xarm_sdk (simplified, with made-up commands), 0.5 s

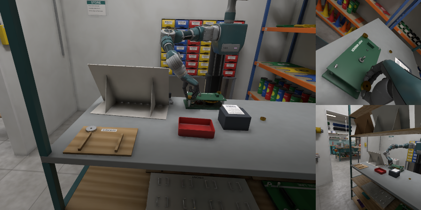R 509 -355 81, 0 -1 -100, 3 100 -1, 18, tips 16 30 124, 24 63 125, 6 63 124, -10 40 60, -21 39 54. Base. Camera 1528 -600 455, -92 5 -39, 5 100 2
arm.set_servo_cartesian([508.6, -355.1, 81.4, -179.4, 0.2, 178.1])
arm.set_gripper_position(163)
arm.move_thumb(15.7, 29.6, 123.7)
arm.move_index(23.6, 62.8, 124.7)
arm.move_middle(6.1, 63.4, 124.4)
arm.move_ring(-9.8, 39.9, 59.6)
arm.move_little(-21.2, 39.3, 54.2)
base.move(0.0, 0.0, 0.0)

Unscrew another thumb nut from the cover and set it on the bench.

arm.set_servo_cartesian([509.5, -353.1, 81.7, -179.5, -0.4, 236.8])
arm.set_gripper_position(49)
arm.move_thumb(14.8, 36.6, 122.2)
arm.move_index(23.5, 60.1, 123.8)
arm.move_middle(6.2, 60.3, 123.6)
arm.move_ring(-9.8, 40.9, 57.3)
arm.move_little(-21.3, 40.6, 51.6)
base.move(0.0, 0.1, 0.0)
